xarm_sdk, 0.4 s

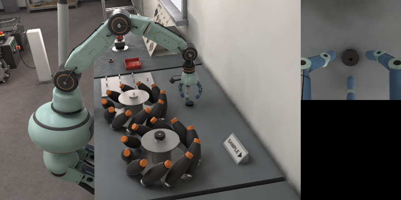R 548 -34 45, -1 0 -100, 35 94 0, 67, tips 0 -42 146, 36 20 146, -36 21 146. Base. Camera 290 -1462 895, 4 86 -51, 99 -8 -7
arm.set_servo_cartesian([548.0, -34.0, 44.9, -180.0, -0.5, 159.6])
arm.set_gripper_position(402)
arm.move_thumb(0.0, -41.9, 146.3)
arm.move_index(35.8, 20.3, 146.2)
arm.move_middle(-36.3, 20.8, 146.1)
base.move(0.0, 0.0, 0.0)

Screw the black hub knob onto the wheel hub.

arm.set_servo_cartesian([547.9, -33.6, 19.4, -180.0, 0.0, 160.0])
arm.set_gripper_position(226)
arm.move_thumb(0.0, -28.1, 146.3)
arm.move_index(23.6, 13.4, 146.2)
arm.move_middle(-24.4, 13.7, 146.1)
base.move(0.1, -0.1, 0.0)
